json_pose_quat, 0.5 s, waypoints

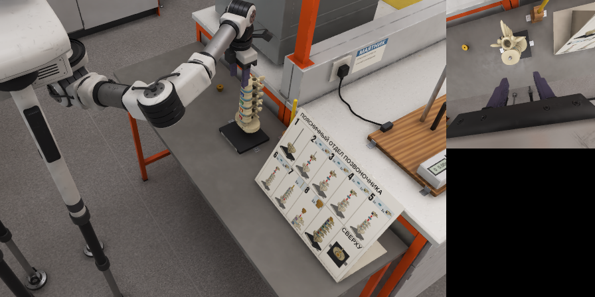R 702 -170 299, 1 0 -100, -1 -100 0, 52. Base. Camera 80 -1032 1171, 36 55 -75, 84 -54 1
{"arm": {"position": [0.702, -0.170, 0.299], "rotation": [0.000, -1.000, 0.003, -0.005], "gripper": 0.052}, "base": [0.000, 0.000, 0.000]}

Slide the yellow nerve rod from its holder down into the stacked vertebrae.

{"arm": {"position": [0.820, -0.260, 0.287], "rotation": [0.001, -1.000, -0.004, 0.000], "gripper": 0.043}}
